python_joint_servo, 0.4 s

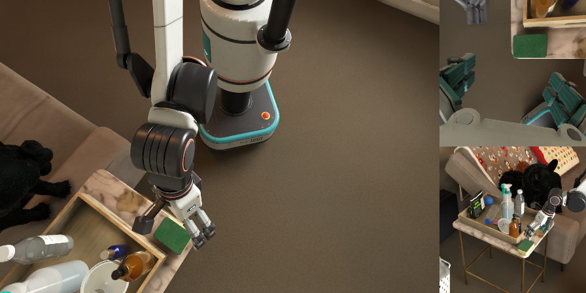R joints -64 42 150 5 70 34, 299 604 757, 8 34 -94, 51 -82 -26, 120. Torso joints 9. Camera 223 634 1294, -7 -33 -94, -98 21 0
arm.servo_j([-1.123, 0.731, 2.616, 0.083, 1.215, 0.587])
arm.gripper.move(0.120)
torso.move(0.009)

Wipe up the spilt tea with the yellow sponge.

arm.servo_j([-1.184, 0.864, 2.738, -0.222, 1.087, 0.464])
